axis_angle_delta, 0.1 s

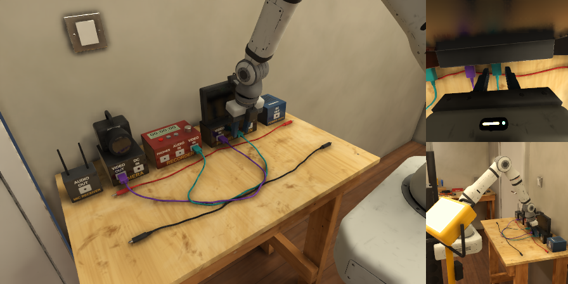R 610 -5 44, 26 -3 -97, -11 -99 1, 35. Base. Camera 36 528 500, 68 -50 -53, -62 -78 -6

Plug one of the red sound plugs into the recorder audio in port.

position: -1.6 -1.2 2.0; rotation: 0.00 0.00 -1.00 6.6; gripper: 3.2
base: 0.0 0.0 0.0
